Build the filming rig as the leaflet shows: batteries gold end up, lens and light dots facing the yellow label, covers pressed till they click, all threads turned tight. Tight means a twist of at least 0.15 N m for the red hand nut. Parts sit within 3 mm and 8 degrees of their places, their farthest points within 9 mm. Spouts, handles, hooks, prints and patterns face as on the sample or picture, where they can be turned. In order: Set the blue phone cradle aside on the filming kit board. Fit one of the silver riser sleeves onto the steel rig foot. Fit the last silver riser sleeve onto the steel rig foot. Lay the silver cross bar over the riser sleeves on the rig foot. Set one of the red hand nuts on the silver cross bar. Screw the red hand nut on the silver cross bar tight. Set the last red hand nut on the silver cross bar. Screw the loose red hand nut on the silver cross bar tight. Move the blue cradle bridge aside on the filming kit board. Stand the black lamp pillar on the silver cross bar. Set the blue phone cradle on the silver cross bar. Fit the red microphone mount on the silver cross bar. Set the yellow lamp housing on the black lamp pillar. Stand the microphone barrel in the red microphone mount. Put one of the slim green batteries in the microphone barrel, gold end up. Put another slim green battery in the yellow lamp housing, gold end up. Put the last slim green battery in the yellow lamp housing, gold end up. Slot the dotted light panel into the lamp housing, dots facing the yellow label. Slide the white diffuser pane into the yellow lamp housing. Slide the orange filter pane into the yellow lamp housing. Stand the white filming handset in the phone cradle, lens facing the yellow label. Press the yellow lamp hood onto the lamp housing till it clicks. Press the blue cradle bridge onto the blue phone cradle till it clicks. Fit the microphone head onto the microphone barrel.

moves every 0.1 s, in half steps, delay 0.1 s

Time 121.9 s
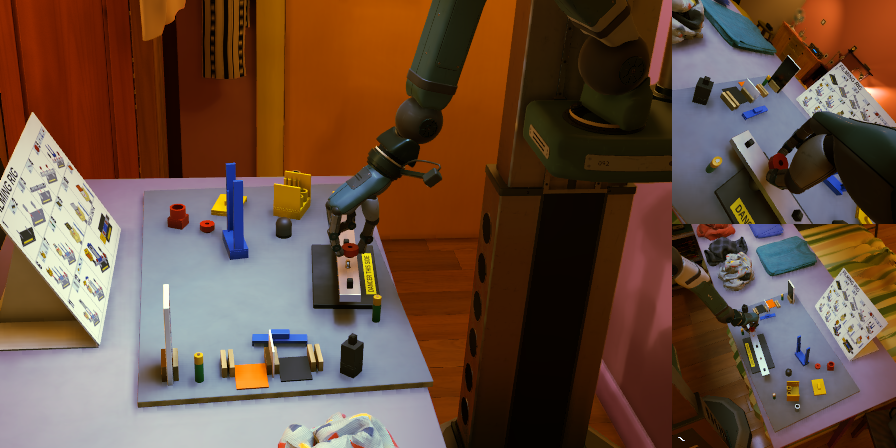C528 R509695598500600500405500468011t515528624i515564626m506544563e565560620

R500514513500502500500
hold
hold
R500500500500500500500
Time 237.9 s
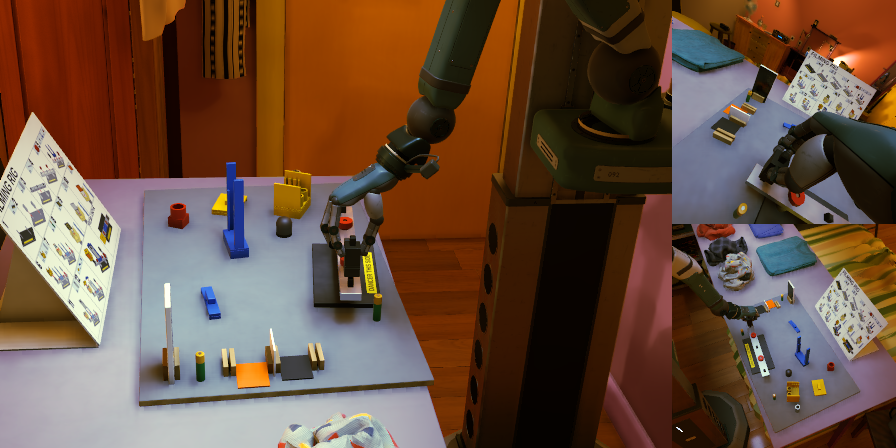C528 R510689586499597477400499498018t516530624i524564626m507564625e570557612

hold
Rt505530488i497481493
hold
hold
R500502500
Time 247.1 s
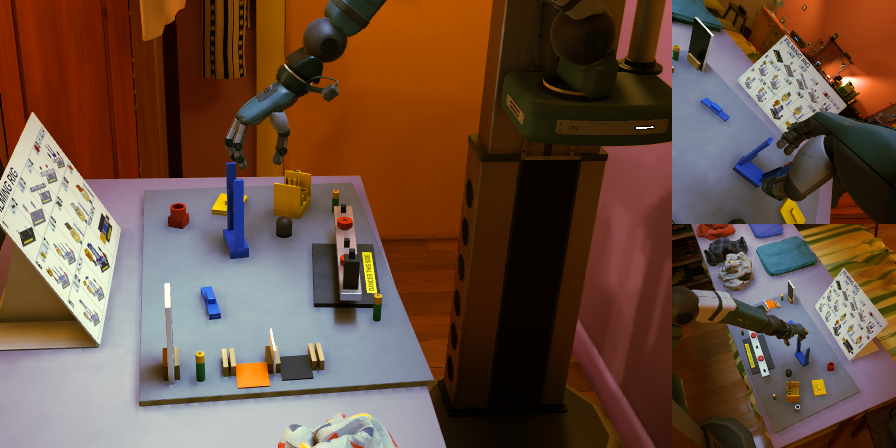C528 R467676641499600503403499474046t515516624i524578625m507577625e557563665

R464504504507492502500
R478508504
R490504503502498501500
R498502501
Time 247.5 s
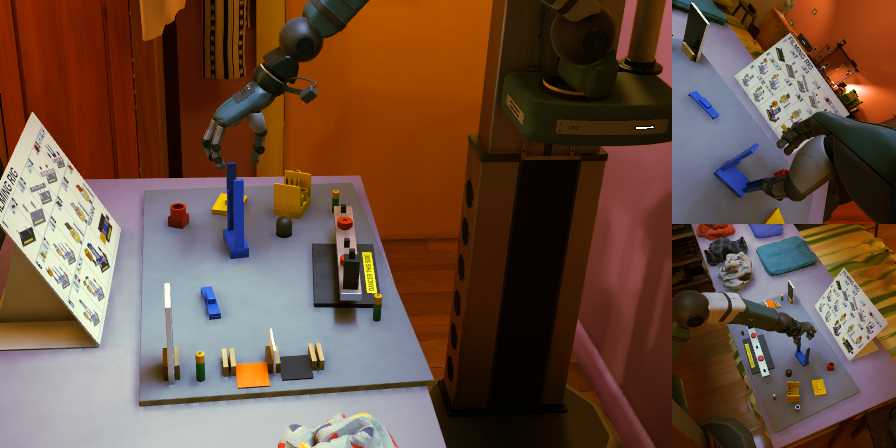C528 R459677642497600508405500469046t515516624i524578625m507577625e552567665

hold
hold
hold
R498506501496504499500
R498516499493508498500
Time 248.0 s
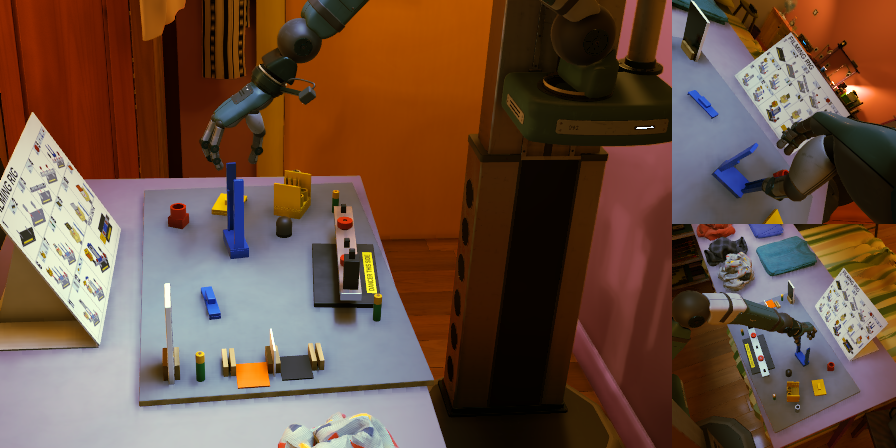C528 R458677642497600508405500468046t515516624i524578625m507577625e552568665

R498532499494508500500
R498548501496506499500
R500558500
R500558500
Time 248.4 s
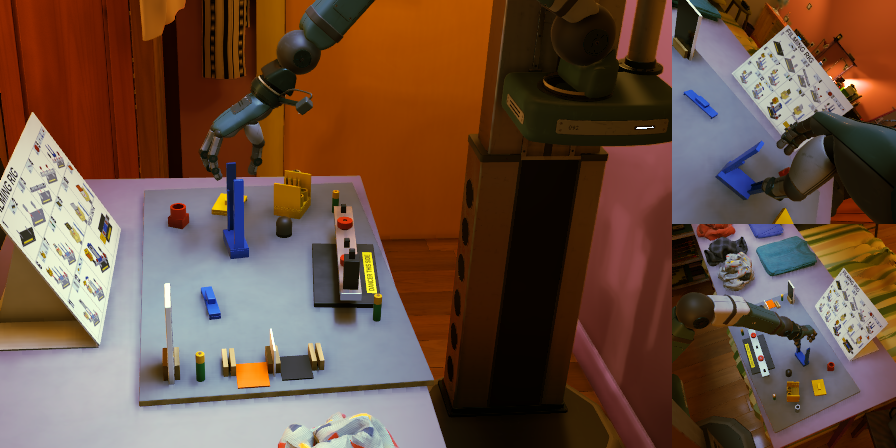C528 R458684642499600504404500473046t515516624i524578625m507577625e549571664

R500558500
R500558500
R500560500
R502560499
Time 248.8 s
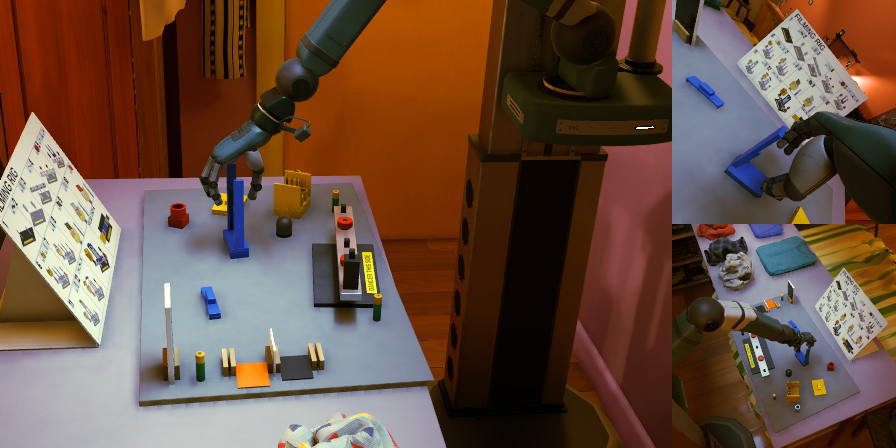C528 R458696642499600504404500474046t515516624i524578625m507577625e543578663

R500558500
R500558500
R500554500
R500546500
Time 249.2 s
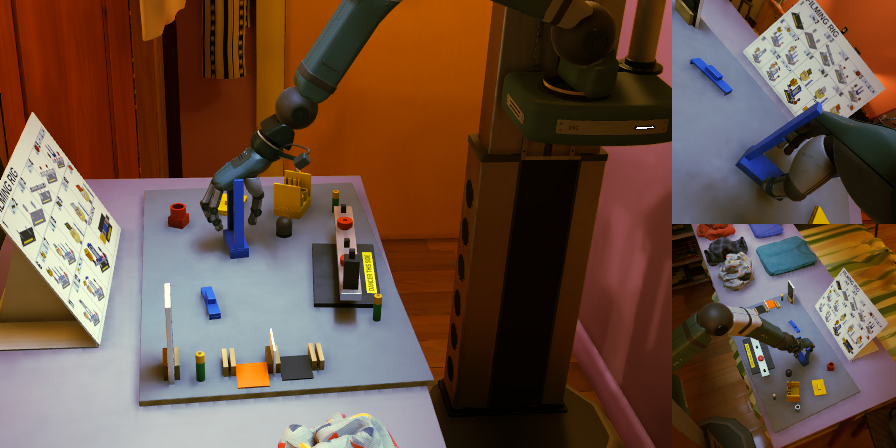C528 R458709642499600504404500474046t515516624i524578625m507577625e539587662

R502534499
R500522500
R500512500
hold
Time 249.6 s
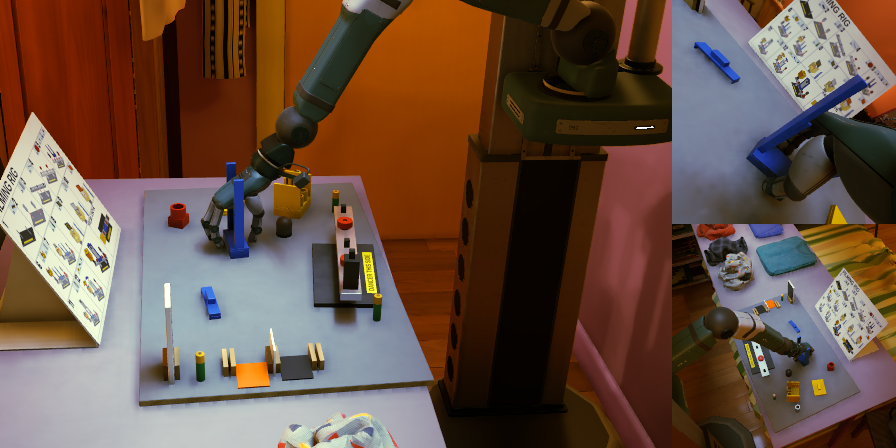C528 R458717641499600504404500474046t515516624i524578625m507577625e536593661

hold
hold
Rt500506500i500495500m500495500
hold
Ri500495500
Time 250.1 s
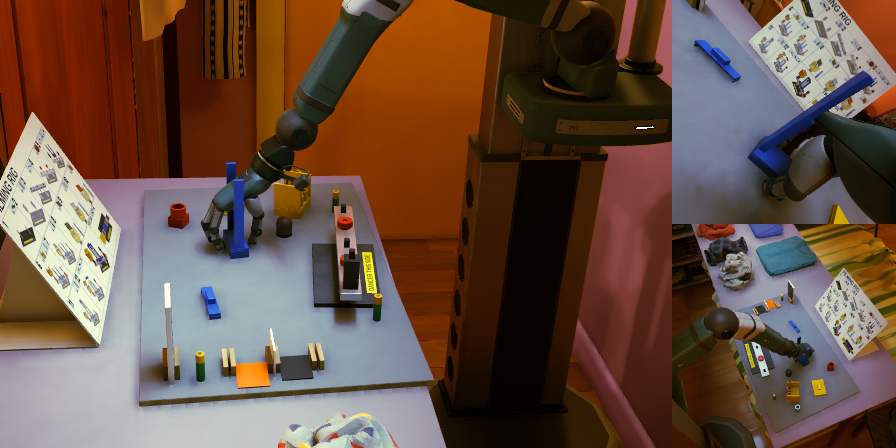C528 R458717641499600504404500474045t515517624i524577626m507577625e536593661

Rt500504500i500495500m500495500
Rt500503500i500495500
Rt500503500i500495500m500495500
Rt500499500i500497500m500495500
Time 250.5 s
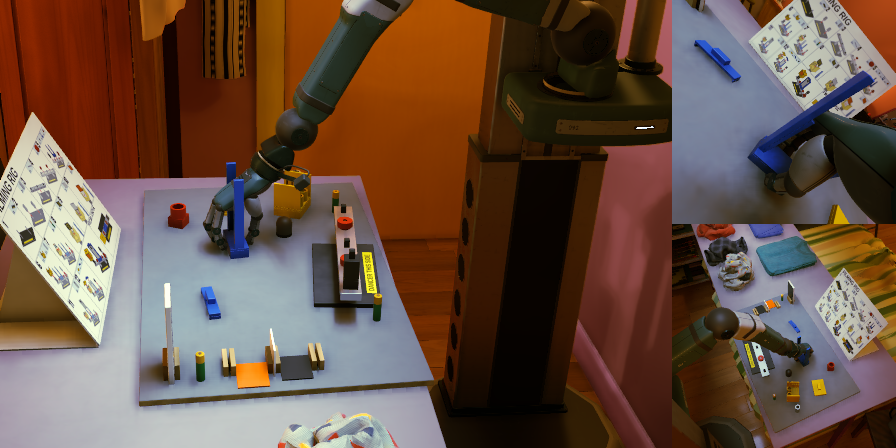C528 R458717641499600504404500474033t515522624i524570626m507570625e536593661

Rt501511498i499494499m499495499
Rt502524493i498489497m499491496
Rt503535488i498485495m499487494
Rt503533488
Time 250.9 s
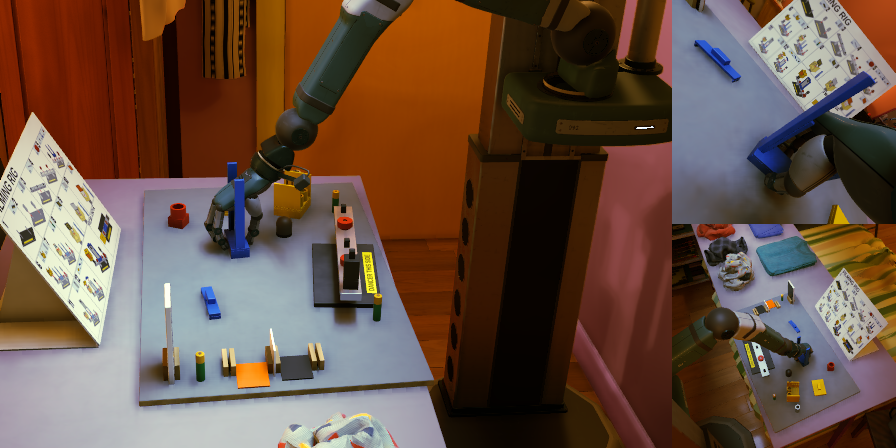C528 R458717641499600504404500474029t515523624i524568626m506568625e536593661

Rt503533488i498483494m499485494
hold
hold
R500488500
R500476500
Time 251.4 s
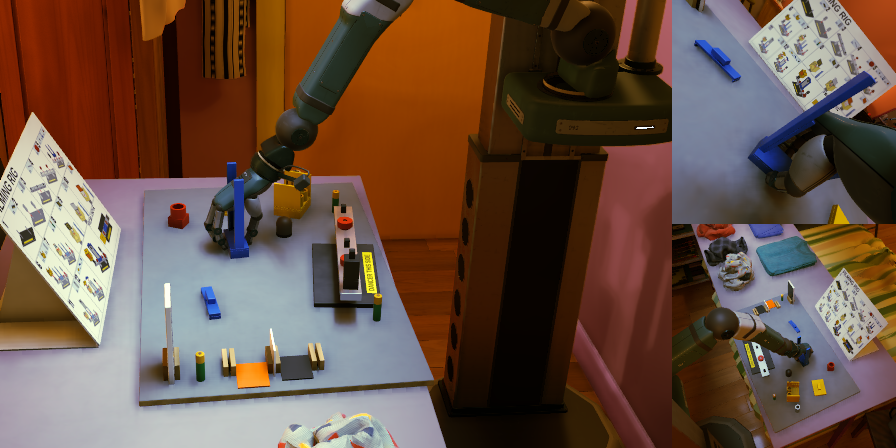C528 R458717641499600504404500474028t515525624i523568625m506568625e536593661

R500468500
R500468500
R500474500
R500482500
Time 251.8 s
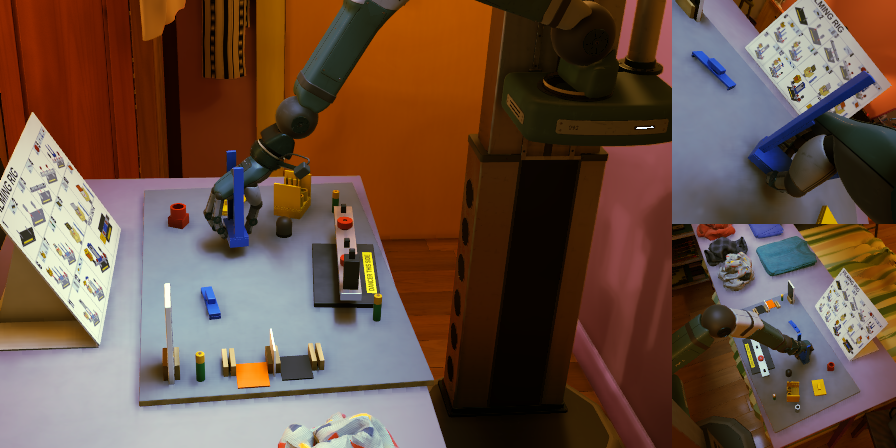C528 R458711641499600504404500474028t515525624i523568625m506568625e538589662

R500490500
hold
hold
R500498500
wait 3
B503500500
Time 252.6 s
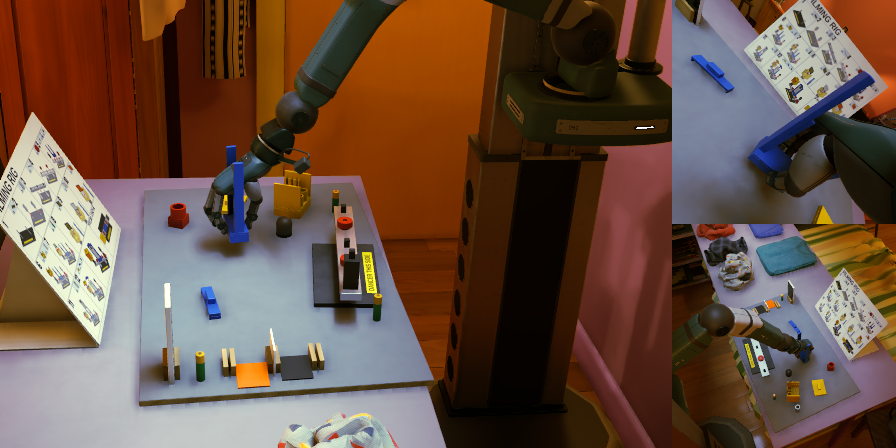C528 R458709641499600504404500474028t515525624i523568625m506568625e538587662

B513500500
B526500500
B539500500
B550500500
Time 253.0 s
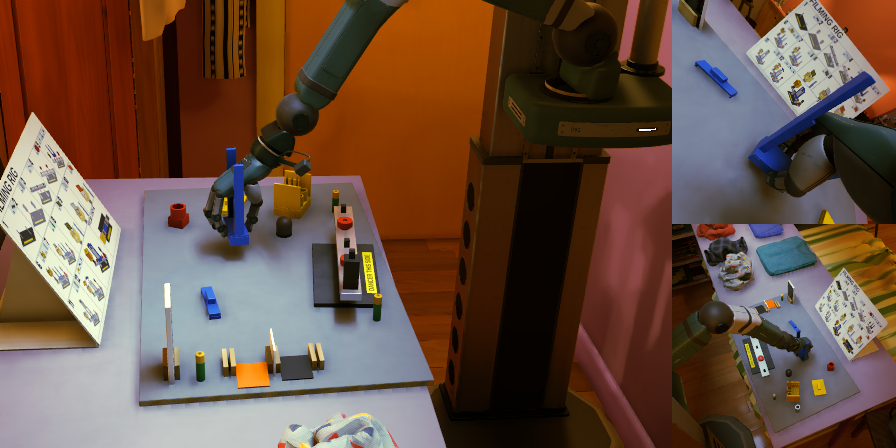C528 R458709637499600504404500474028t515525624i523568625m506568625e539587656

B557500500
B561500500
B563500500
B561500501
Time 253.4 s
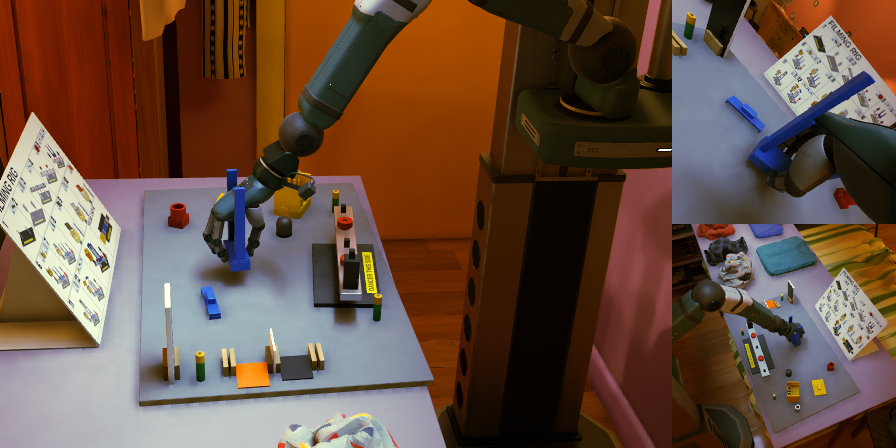C528 R461709613499600504404500474028t515525624i523568625m506568625e541587633

B556500501
B547500500
B536500500
B523500500
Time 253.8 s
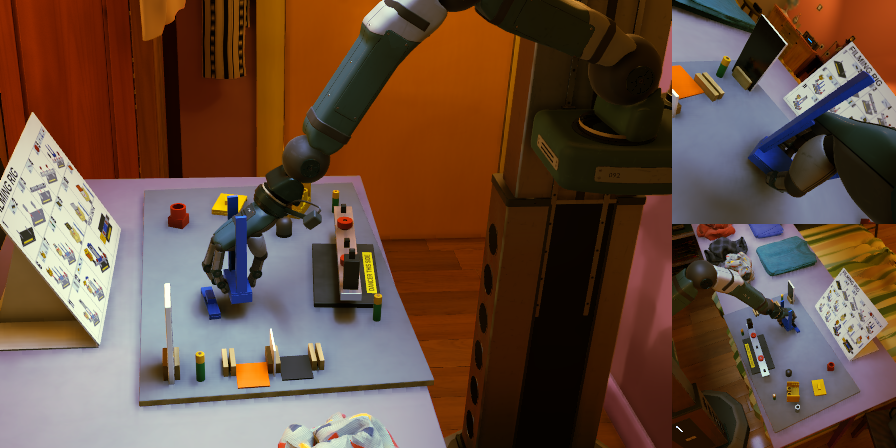C528 R463709588499600504404500473028t515525624i523568625m506568625e544587609

hold
hold
hold
hold
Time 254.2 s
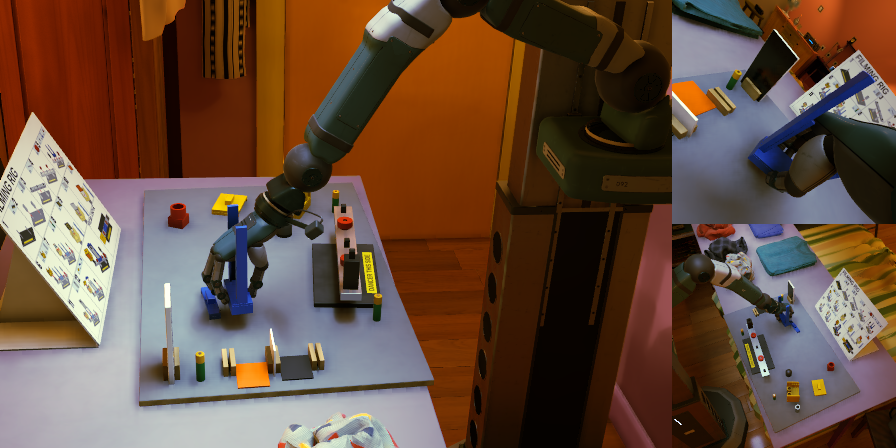C528 R464709583499600504404500473028t515525624i523568625m506568625e545587603

hold
hold
hold
hold
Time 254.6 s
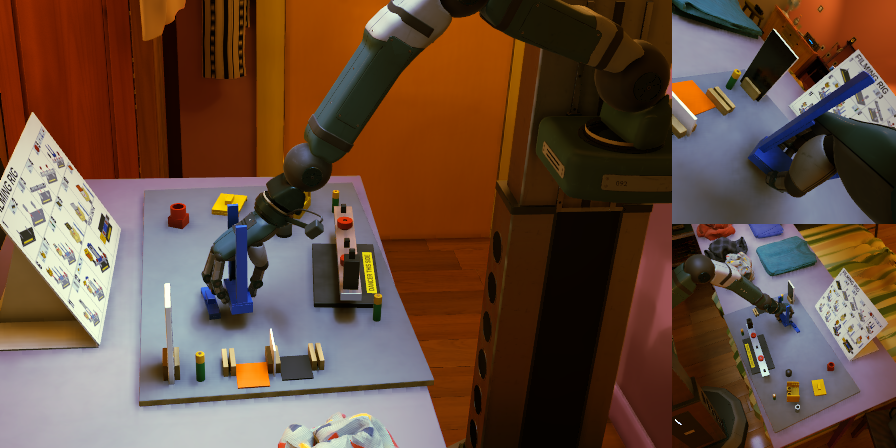C528 R464709583499600504404500473028t515525624i523568625m506568625e545587603

hold
R513492509500502500500t502533488i498483495m500485494
R527484521
R544478535500504500500
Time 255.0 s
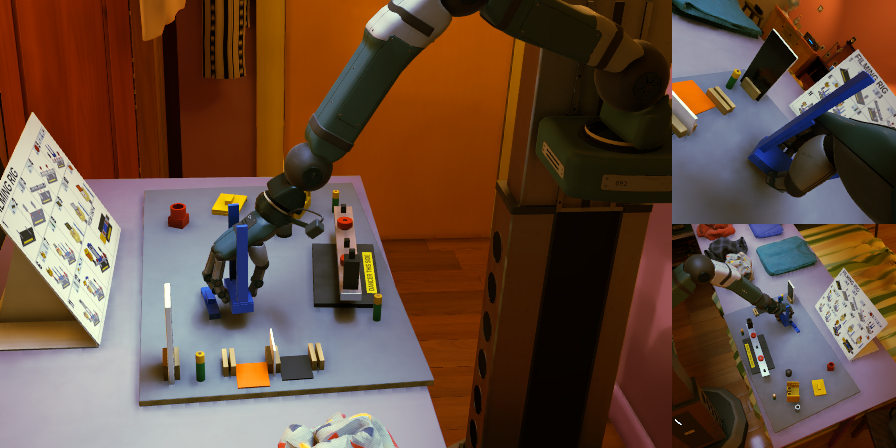C528 R465709584499600504403500474028t515525624i523568625m506568625e545586604

R555472544500506500500
R566468554500508500500
R574466562500510500500
R579466564499512498500
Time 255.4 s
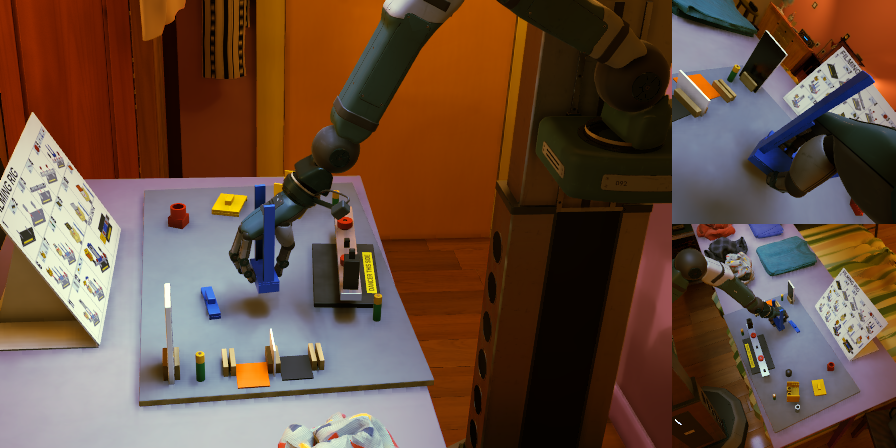C528 R476703592498600504402499478028t514525624i523567625m506568625e551576608

R580466566499512498500
R579466564501512498500
R575466563501512498500
R569470559502512499500
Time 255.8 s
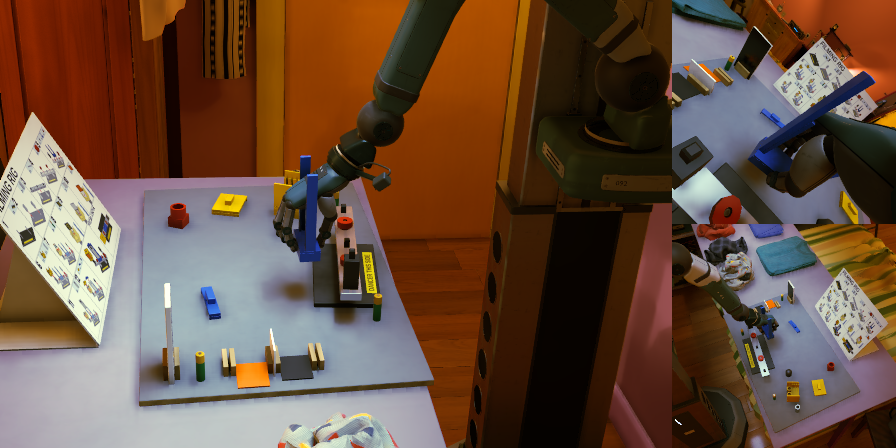C528 R493696606499600504401499487028t514525624i523567625m506568625e560564614

R561478551500512500500
R545496541499510498500
R532514530501506498500
R518524518
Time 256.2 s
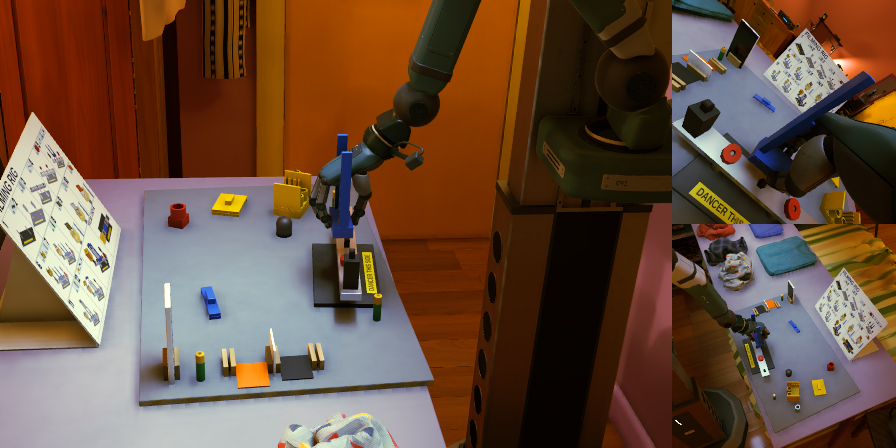C528 R506692616499600504400499495028t514525624i523567625m506568625e568558619

R507524508
R501514504500502500500t505533488
hold
R500500500
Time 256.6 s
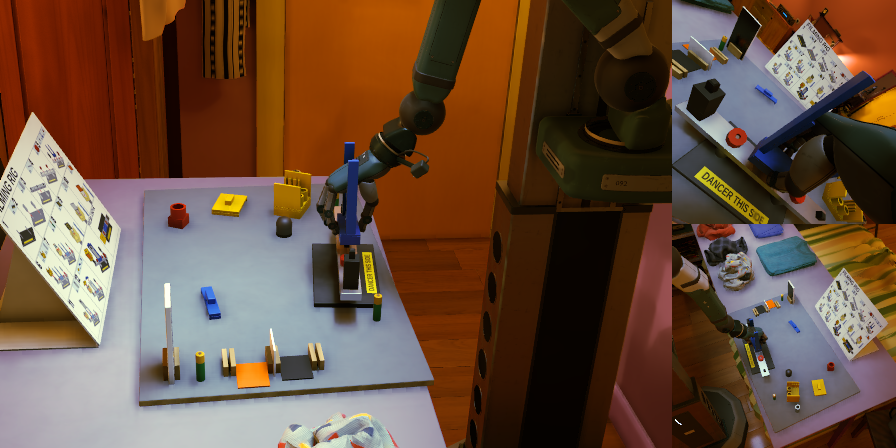C528 R508696618500600504400500496028t514525624i523567625m506568625e565560620

hold
hold
hold
R500502500
R498506501500502500500
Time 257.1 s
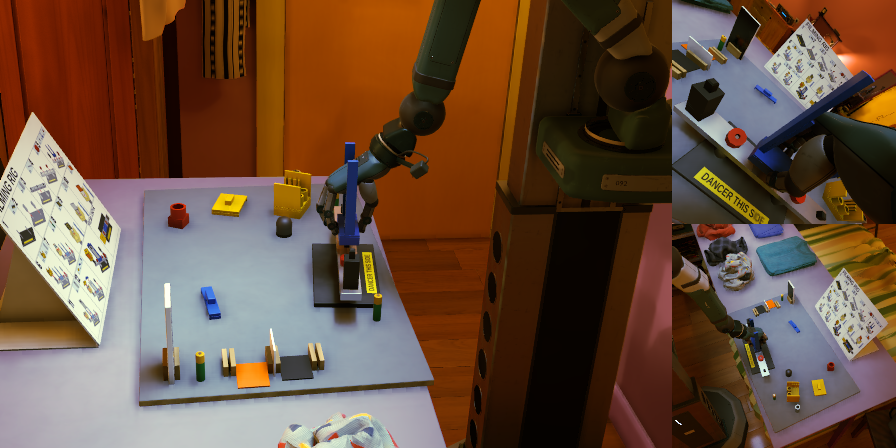C528 R508696619500600504400500497028t514525624i523567625m506568625e565560620

R498508501
R500508500
R500510500500500500500
R500510500
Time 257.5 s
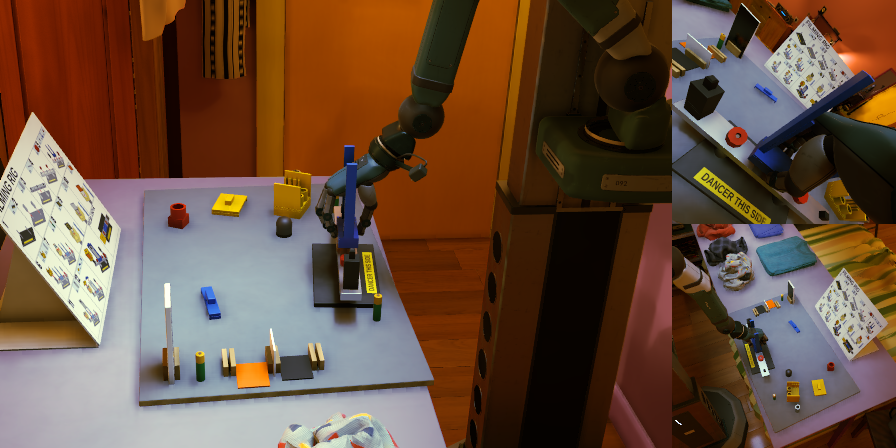C528 R508698619500600504400500497028t514525624i523567625m506568625e563561621

R500508500
hold
hold
hold
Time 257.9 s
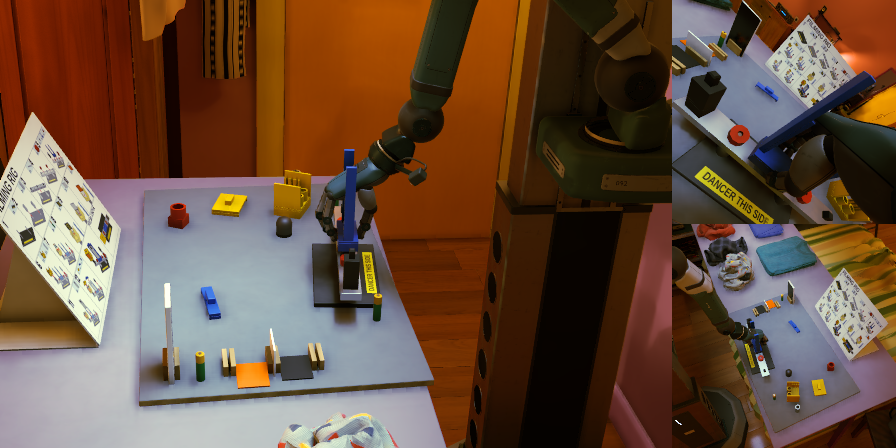C528 R508700619500600504400500497028t515525624i523567625m506568625e562562621

R500506500
R500510500
R500512500
R500512500
R500514500
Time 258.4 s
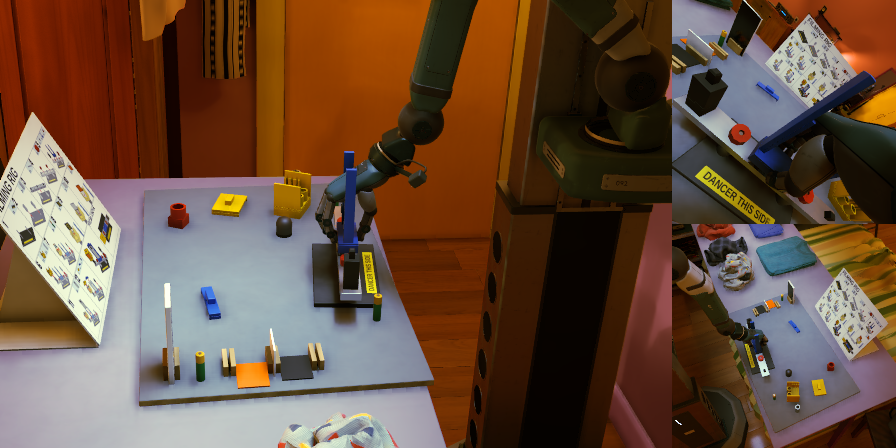C528 R508701619500600504400500497028t515525624i523567625m506568625e561563621

R500516500
R500516500
R500514500
R500518500
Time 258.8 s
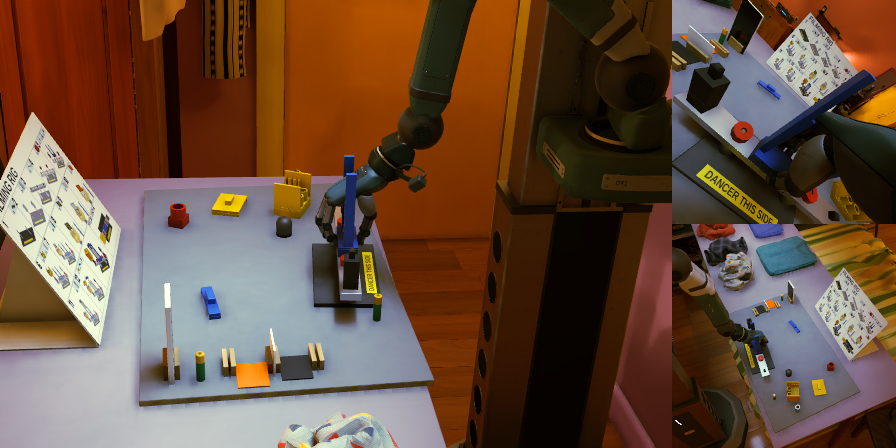C528 R508703618499600504400500497028t515525624i523567625m506568625e559565621

R500522500
R500522500
hold
hold
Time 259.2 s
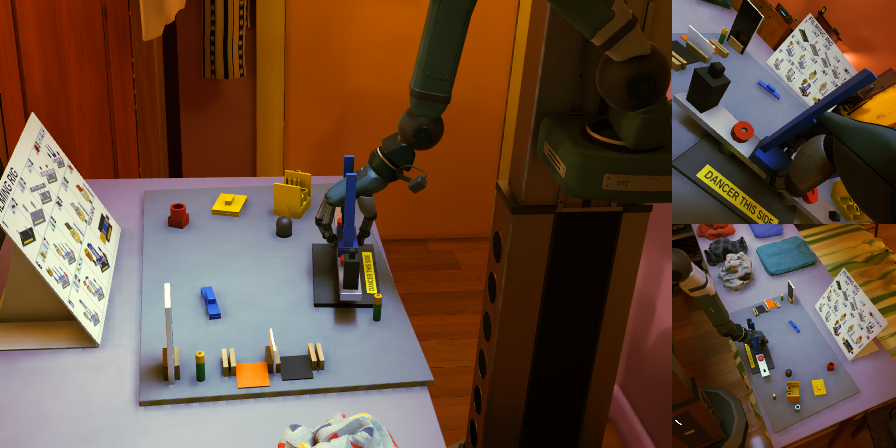C528 R508703618499600504400499497028t514524624i523567625m506567624e559565621

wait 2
R502510499
R502500499
R500500500
hold
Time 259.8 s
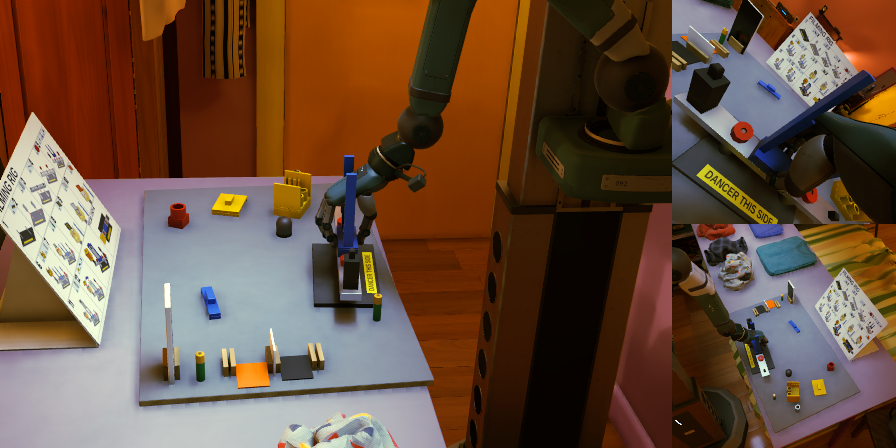C528 R508702618500600504400500497028t515525624i523567625m506568625e560565621

hold
Rt502517496i499491498m500492498
Rt499500500i500499500m500499500
Rt500498500i500502500m500502500
Rt500496500i500504500m500504500
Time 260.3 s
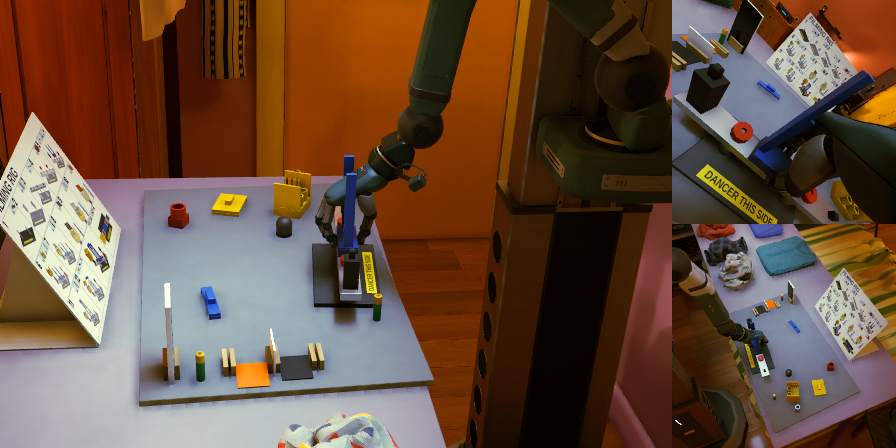C528 R508702618500600504400500497030t514523624i523568626m506568625e560565621

Rt500491500i500510500m500510500
Rt501491500i500510500m500511500
Rt501495500i500506500m500506500
Rm500501500
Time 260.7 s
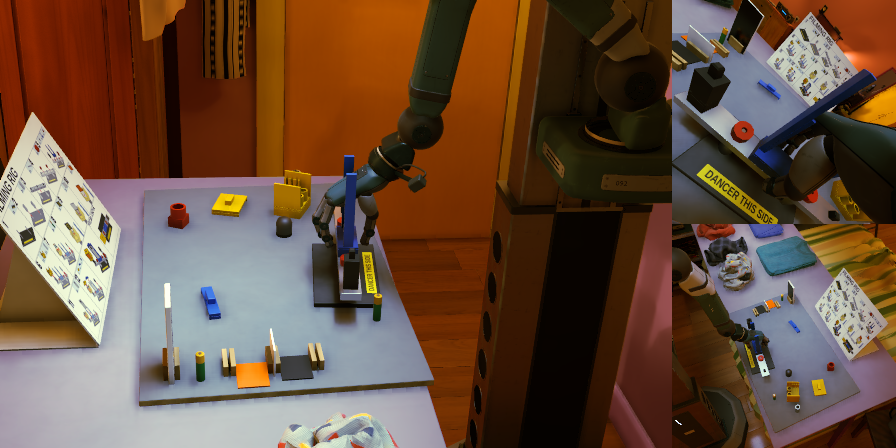C528 R508703618500600504400500497048t515515624i523578626m506579625e559565621

R500498500t500501500i500499500
hold
R500490500t500501500
R500480500
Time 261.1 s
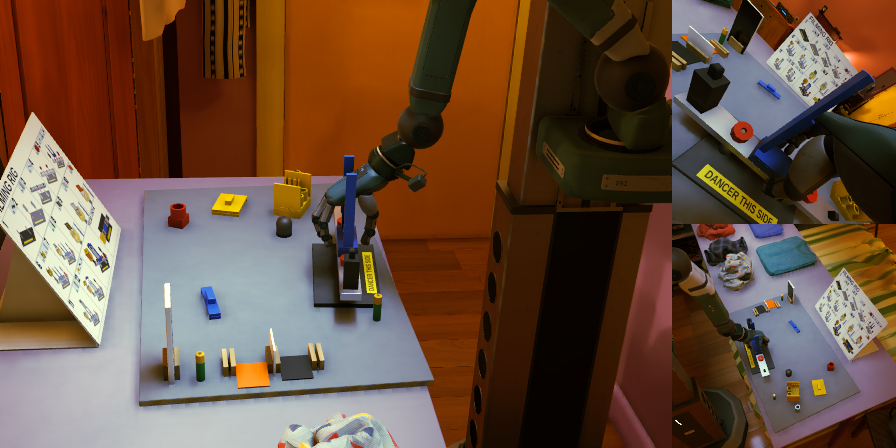C528 R508702619500600504400500497048t515515624i523578626m506578625e560564621

R502464499
R502448499
R500430500
R500416500
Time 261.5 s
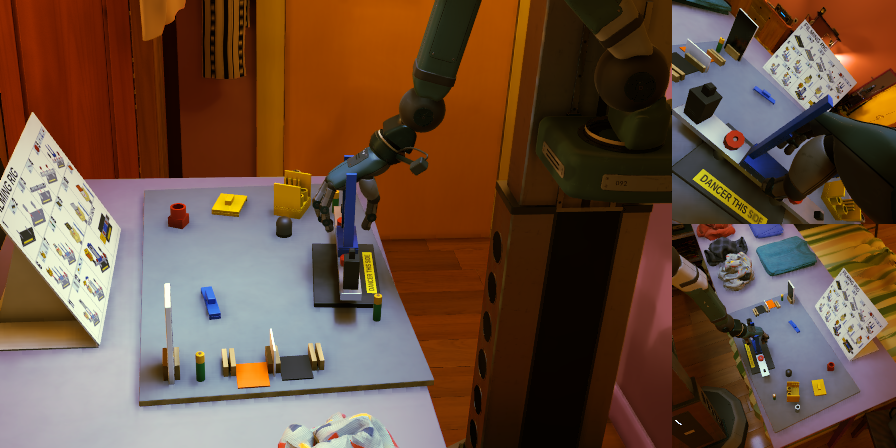C528 R508693618500600504400500497048t515515624i523578626m506578625e566559620

R500412500
R500414500
R500422500
R500430500
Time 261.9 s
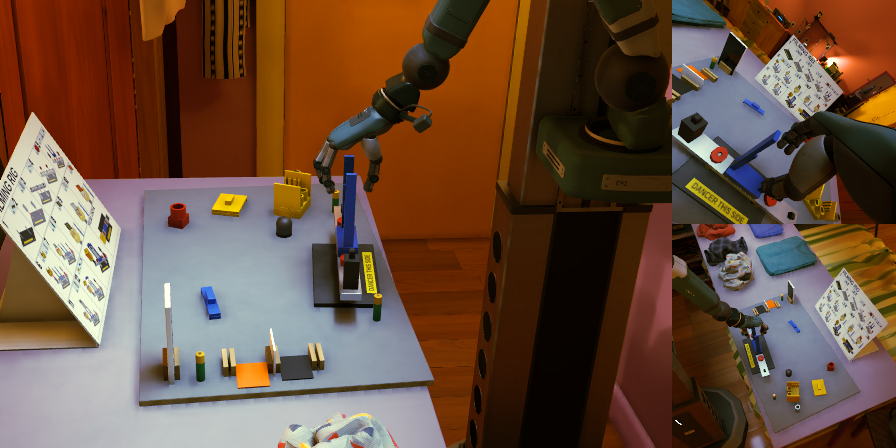C528 R508675618500600504400500497048t515515624i523578626m506578625e582549620

R498442501
R500454500
R500470500
R500486500
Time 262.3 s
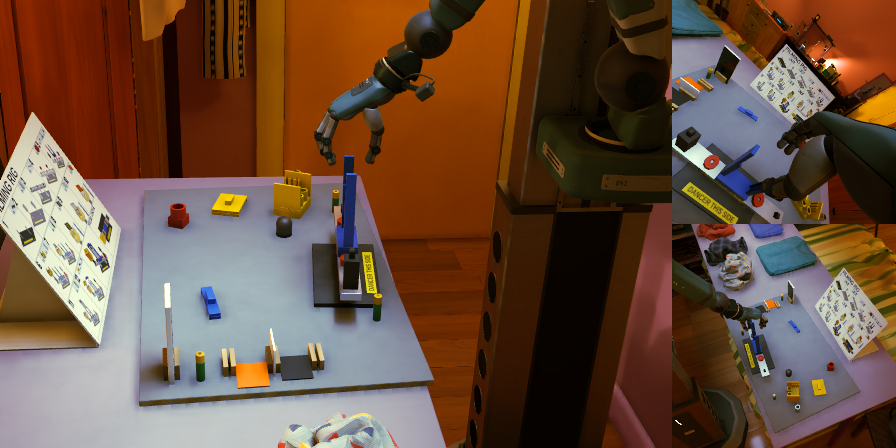C528 R508663619500600504400500497048t515515624i523578626m506578625e594544620

hold
hold
R498484501i500499500
R493468504t500506500i500497500m500497500
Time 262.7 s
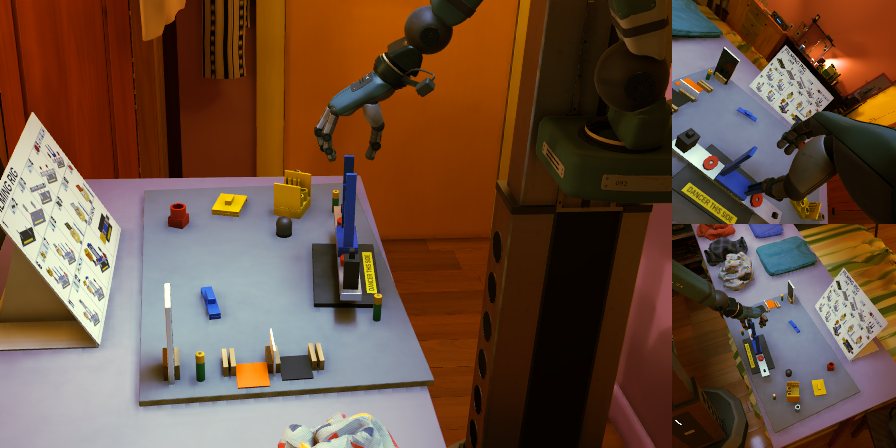C528 R508662619500600504400500497048t515515624i523578626m506578625e596544620

R471468515502500501500t500503500i500498500
R448486528504500501500t500508499i500496499m500496499
R430516537506500500500t500499500i501500500m500499500
R423542542506498500500
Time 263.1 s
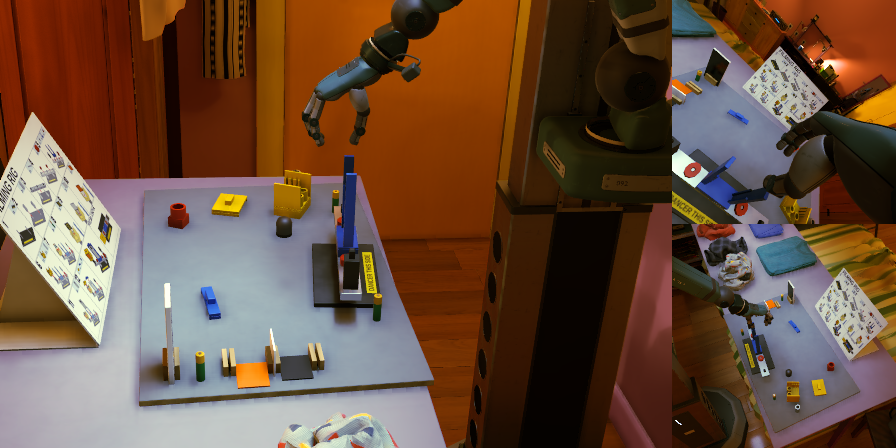C528 R500657623499600506400500497039t515521624i523574625m506575625e595544620

R421554544509498502500i500501500
R420556546509498502500m500501500
R418556547509498502500
R417556545509496504500
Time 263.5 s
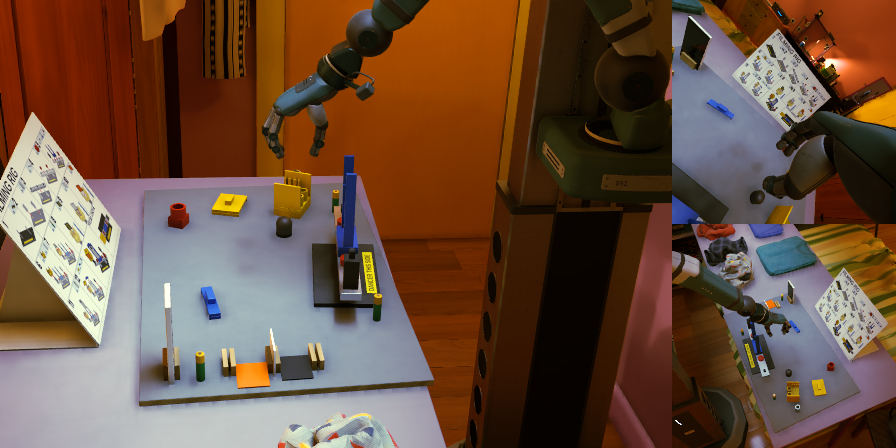C528 R483668632500599511400500496042t515518624i524575625m506575625e577552624

R419556545509496504500
R419554545509496504500
R420554546509496502500
R419556545509496502500
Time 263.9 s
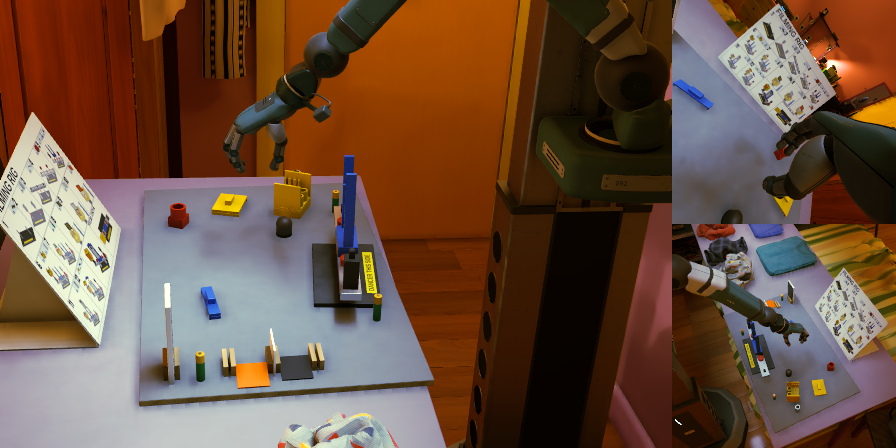C528 R466680642498598517400500493042t515518624i524575625m506576625e560565628

R419556545509496502500
R419554545509494504500
R421554544509494504500
R423554542509494502500
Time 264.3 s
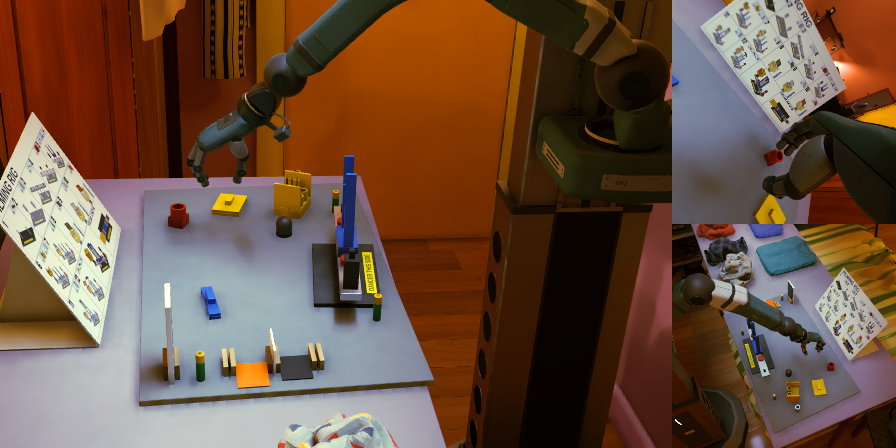C528 R449692652497597523401500489042t515518624i524575625m506576625e547582633

R428548538507496502500
R437542533507496502500
R448536528507496502500
R459530523505496503500
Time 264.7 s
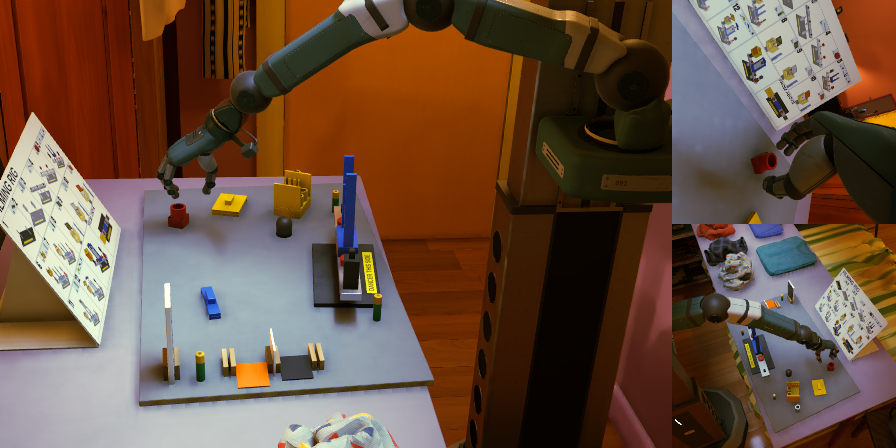C528 R434702659497596528401501485042t515518624i524575625m506576625e539602636

R471522515
R484518509502498501500
R493510504
hold
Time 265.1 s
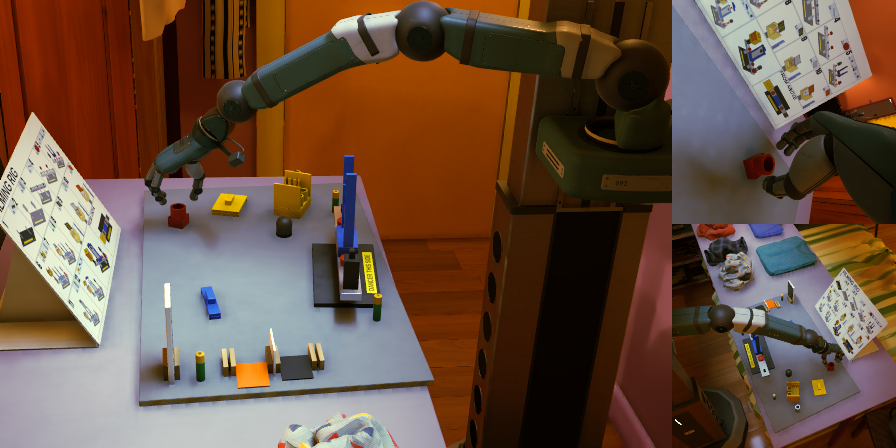C528 R429706663496595530401501484042t515518624i524575625m506576625e536616638

hold
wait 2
R500514500
R500530500
R500534500
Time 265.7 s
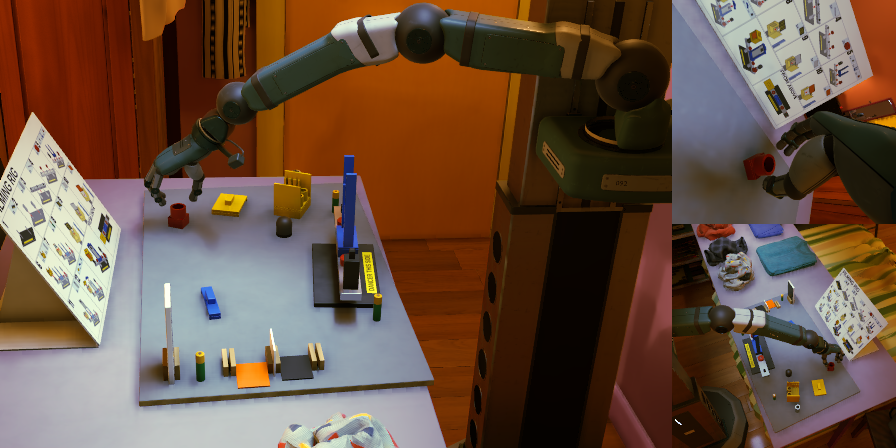C528 R429707663495595530401500484042t515518624i524575625m506576625e536617638

R500526500
R500514500
hold
hold
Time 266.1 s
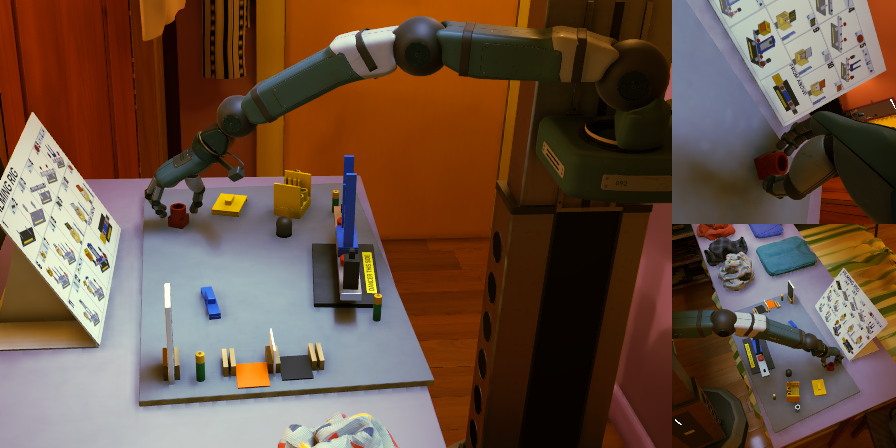C528 R429713663495595530401500484042t515518624i524575625m506576625e536622638

hold
Rt500505500i500496500m500496500
hold
Rt500505500i500496500m500496500
Rt500504500i500496500m500496500
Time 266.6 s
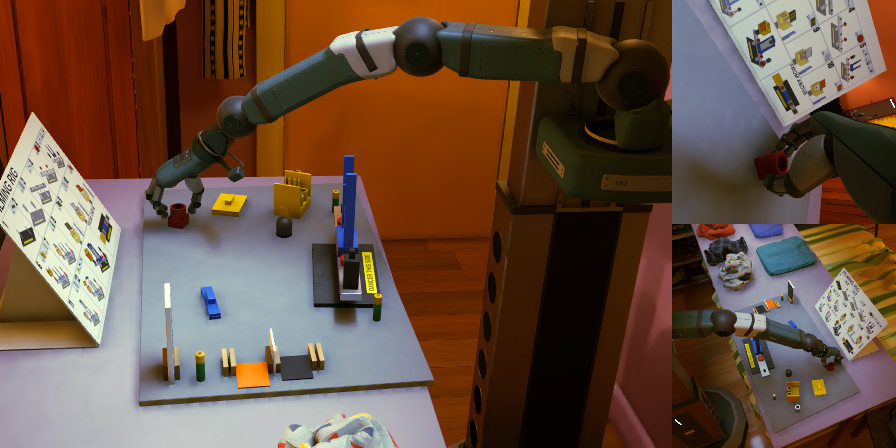C528 R428713663495595530401500484035t515522624i524572625m506572625e536622638

Rt500504500i500496500m500496500
Rt500504500i500496500m500496500
Rt500504500i500496500m500496500
Rt500504500i500496500m500496500
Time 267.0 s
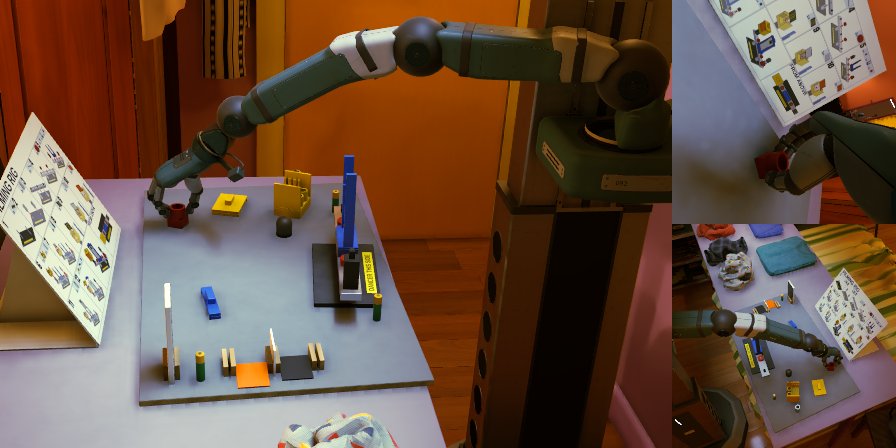C528 R428713663495595530401500484027t515526624i524568625m506568625e536622638

Rt500499500i500501500m500496500
Rt500506498i500497499m500498499
Rt502519494i499491497m500493497
Rt503530489i498486496m499488495
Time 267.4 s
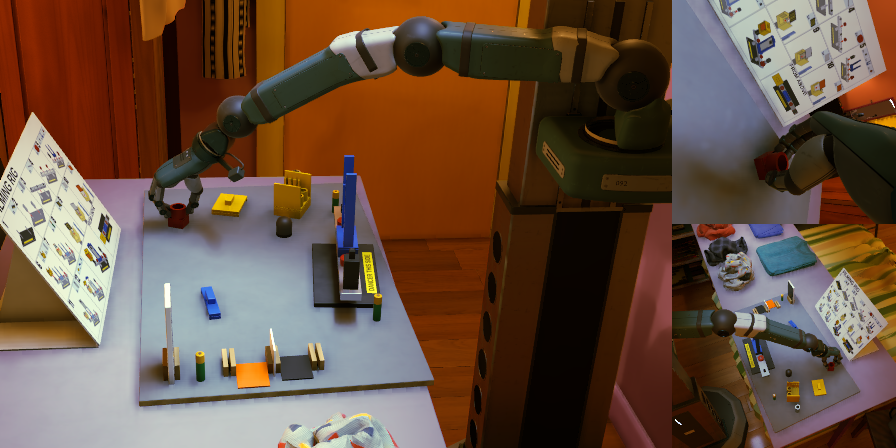C528 R428713663495595530401500484025t515526624i524567625m506566625e536622638

Rt503528490
Ri498485496
Rt503522493i498485496m500489496
Rt503520494i498486496m500490496
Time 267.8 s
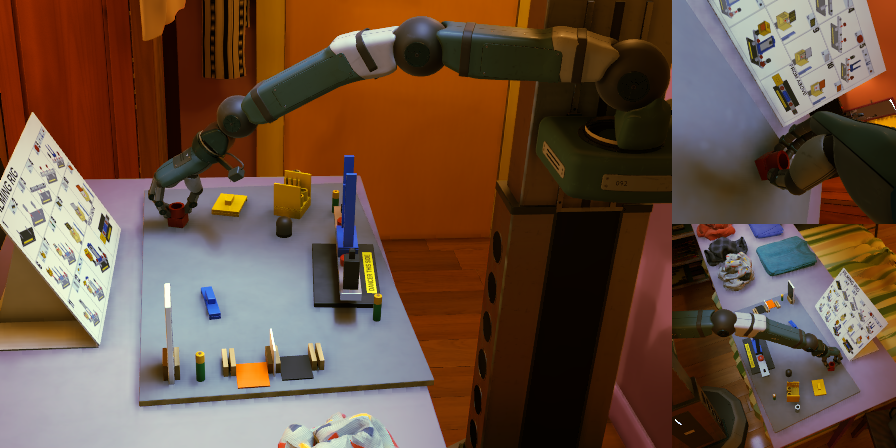C528 R428713663495595530401500484022t515529623i524567626m505566625e536622638

hold
R500494500t503521493
R500482500
R500476500
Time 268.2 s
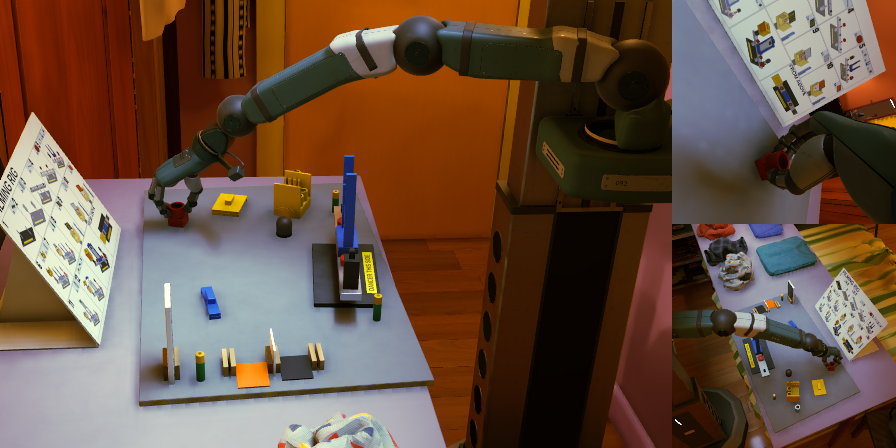C528 R428712662495595530401500484022t515529624i524567626m506566625e536622638

R500476500
R500484500
hold
hold
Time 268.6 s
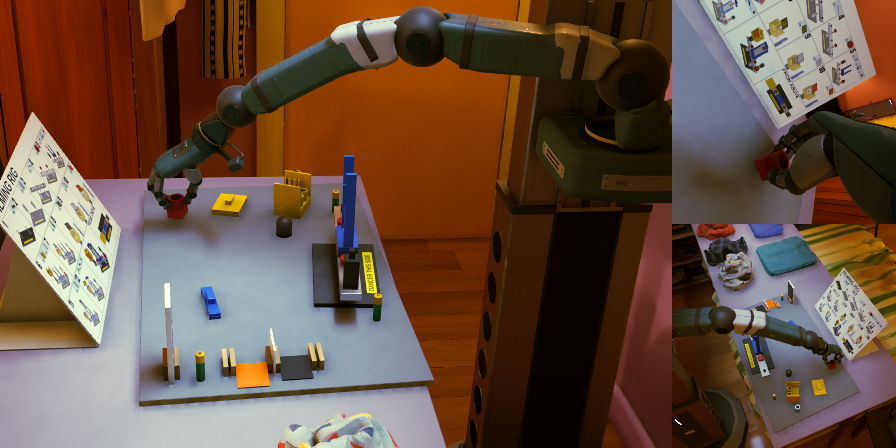C528 R428708662495595530401500484022t515529624i524567626m506566625e536618638

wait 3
B496500500
B486500500
B472500500
B458500500
